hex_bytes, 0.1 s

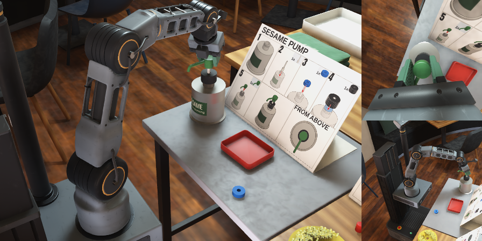R 83 672 1219, 16 91 37, 92 -1 -38, 36. Base. Camera 885, -1 60 80, 100 1 0

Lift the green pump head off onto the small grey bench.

81A8017C5800800800FFF800800800
